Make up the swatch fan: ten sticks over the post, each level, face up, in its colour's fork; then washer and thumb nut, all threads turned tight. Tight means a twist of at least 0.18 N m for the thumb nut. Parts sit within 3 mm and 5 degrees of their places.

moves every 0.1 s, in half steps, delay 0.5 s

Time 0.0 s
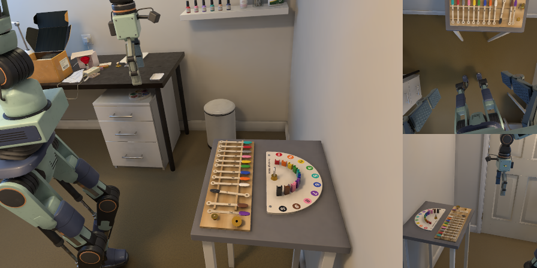C532 R444580466501600500512500401138e362478467

hold
B504499498
B513498491
B526496482
B538494474
B548492468
B555490463
B560489459
B561488458
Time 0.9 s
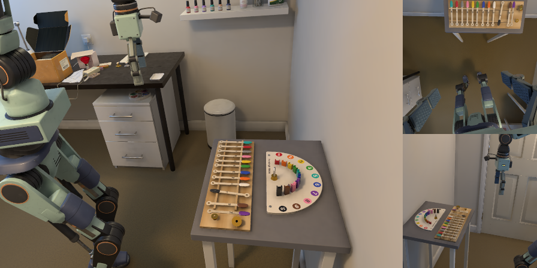C532 R449580463501600500509500400138e368478466

B560489459
B555490463
B548491467
B539493473
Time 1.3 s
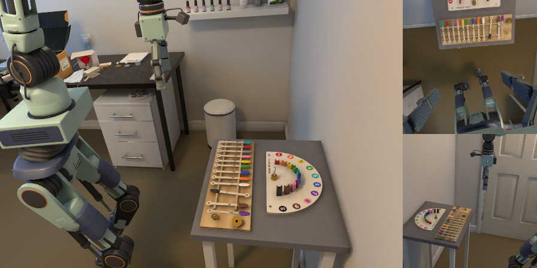C532 R472580448501600500498500400138e391478461

B528495480
B516498489
hold
hold
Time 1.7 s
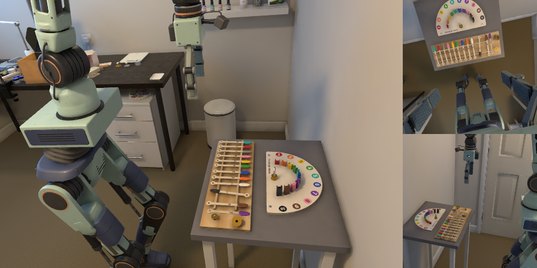C532 R494580431500600500487500401138e415478452

hold
hold
hold
hold
